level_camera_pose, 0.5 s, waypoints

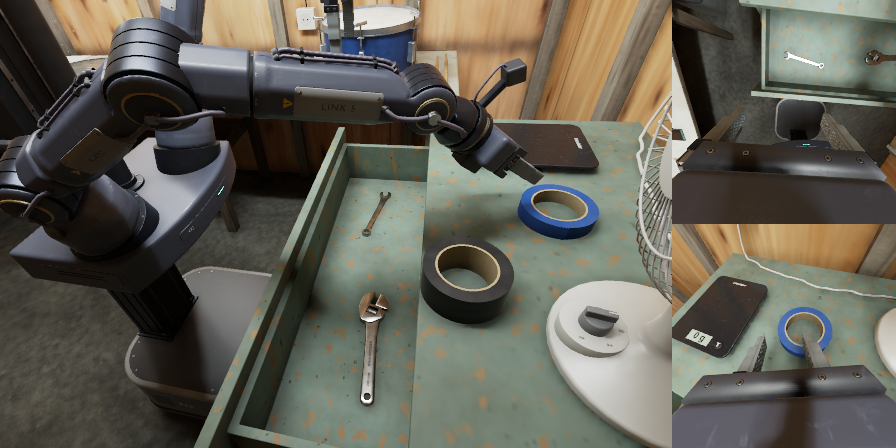R 265 335 483, 77 62 17, 21 1 -98, 52. L -4 203 766, 0 100 0, -22 0 -98, 110. Camera 581, -6 67 74, 100 9 0
R566584371577562517521501402052 L499551441500600500478500402110

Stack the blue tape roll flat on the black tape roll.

R567585371577562517521500402052
